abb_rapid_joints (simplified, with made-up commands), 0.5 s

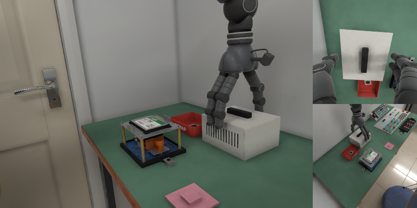R joints 129 14 -126 99 -60 33 -15, 768 -11 88, 0 0 -100, -99 -12 0, 146, tips 0 -86 177, 15 83 178, -15 83 178. Torso joints 513. Camera 363 -451 277, 35 90 -25, 92 -38 -8
MoveAbsJ [128.6,14.3,-125.9,99.2,-59.7,32.9,-15.0], v10, fine, tool0;
g_MoveTo 146.2;
Set_thumb [0.0,-85.6,176.6];
Set_index [15.2,83.3,178.0];
Set_middle [-15.2,83.1,178.0];
Set_torso [513.0];

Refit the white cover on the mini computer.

MoveAbsJ [127.6,14.2,-126.5,99.9,-58.4,31.3,-14.2], v40, fine, tool0;
g_MoveTo 146.6;
Set_thumb [0.0,-85.4,176.7];
Set_index [15.2,83.4,178.0];
Set_middle [-15.2,83.3,178.0];
